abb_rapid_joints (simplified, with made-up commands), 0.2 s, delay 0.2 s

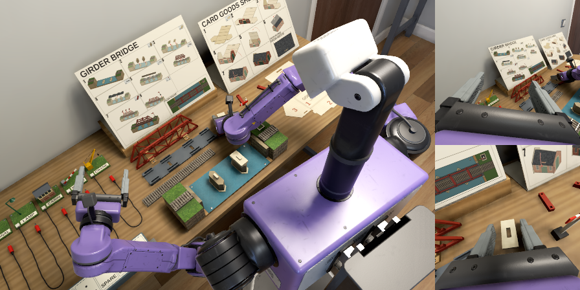R joints 100 12 51 96 13 84 98, 611 -68 19, 80 -20 -56, -24 -97 0, 52. L joints 21 0 -125 138 22 129 -101, 428 382 283, 90 -43 -9, -43 -83 -36, 94. Torso joints 738. Base. Camera -116 315 964, 53 -25 -81, -54 -84 -9
T_ROB_R: MoveAbsJ [100.0,12.0,51.3,95.7,12.8,84.2,98.1], v10, fine, tool0;
T_ROB_R: g_MoveTo 51.9;
T_ROB_L: MoveAbsJ [20.7,0.0,-125.4,137.9,22.1,128.8,-100.9], v10, fine, tool0;
T_ROB_L: g_MoveTo 94.0;
Set_torso [738.0];
Set_base [0.0,0.0,0.0];

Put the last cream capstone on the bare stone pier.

T_ROB_R: MoveAbsJ [101.1,12.3,51.7,96.5,13.6,84.7,97.4], v30, fine, tool0;
T_ROB_R: g_MoveTo 16.9;
